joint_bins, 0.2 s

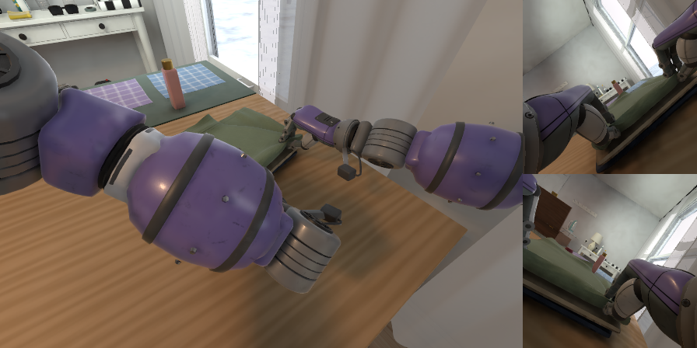R joints 85 67 -61 110 29 -13 44, 626 -199 56, 53 31 -79, 69 39 61, 3, tips 12 34 124, 21 52 126, 3 51 127, -13 49 123. L joints 137 -7 -121 112 36 -115 138, 523 -53 57, 59 17 -79, -75 -23 -62, 2, tips 19 -35 124, 22 -53 126, 2 -49 126, -12 -47 122. Torso joints 222. Base. Head -16 45. Camera 218 -22 385, 68 -19 -71, -27 -96 0

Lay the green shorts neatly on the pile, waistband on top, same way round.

129 128 127 127 129 128 127 0 128 128 128 128 128 128 128 128 128 128 128 128 128 128 128 127 128 129 127 0 128 128 129 128 127 129 128 128 128 128 128 128 128 128 128 128 128 128
